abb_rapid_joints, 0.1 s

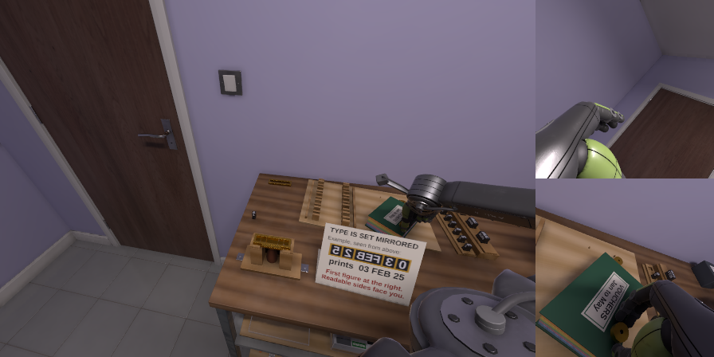R joints 68 113 -92 111 -130 64 -86, 243 -650 71, -1 0 -100, 20 -98 0, 27, tips 11 25 124, 24 67 125, 6 67 125, -10 40 60, -22 39 53. L joints 20 37 58 140 69 -71 78, 340 378 493, 75 -65 13, -57 -73 -38, 96, tips 15 12 123, 21 -106 124, 4 -106 125, -13 -107 122, -28 -104 102. Torso joints 439. Base. Head -33 36. Camera 93 -48 574, 68 -44 -59, -54 -84 0
T_ROB_R: MoveAbsJ [67.9,112.6,-91.8,110.6,-130.5,63.7,-85.9], vmax, fine, tool0;
T_ROB_R: g_MoveTo 26.7;
T_ROB_R: Set_thumb [11.0,25.1,123.7];
T_ROB_R: Set_index [24.1,67.0,125.0];
T_ROB_R: Set_middle [5.9,66.6,124.9];
T_ROB_R: Set_ring [-9.7,39.5,59.5];
T_ROB_R: Set_little [-21.8,39.5,53.5];
T_ROB_L: MoveAbsJ [19.9,37.1,57.9,140.4,69.3,-70.7,77.9], vmax, fine, tool0;
T_ROB_L: g_MoveTo 96.0;
T_ROB_L: Set_thumb [15.0,12.0,123.1];
T_ROB_L: Set_index [21.1,-105.6,124.2];
T_ROB_L: Set_middle [4.0,-106.2,125.3];
T_ROB_L: Set_ring [-12.6,-106.9,121.5];
T_ROB_L: Set_little [-28.1,-104.4,102.2];
Set_torso [438.6];
Set_base [0.0,0.0,0.0];
Set_head [-32.9,36.0];

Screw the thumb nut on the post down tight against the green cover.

T_ROB_R: MoveAbsJ [67.1,117.7,-94.1,109.4,-127.0,44.3,-108.6], vmax, fine, tool0;
T_ROB_R: g_MoveTo 27.2;
T_ROB_R: Set_thumb [10.9,25.2,123.8];
T_ROB_R: Set_index [24.5,66.7,125.0];
T_ROB_R: Set_middle [6.0,65.9,124.8];
T_ROB_R: Set_ring [-9.8,39.6,59.7];
T_ROB_R: Set_little [-21.5,39.5,53.5];
T_ROB_L: MoveAbsJ [19.9,37.1,57.8,140.3,69.2,-70.6,77.9], vmax, fine, tool0;
Set_base [-0.2,0.0,0.0];
Set_head [-32.8,35.9];
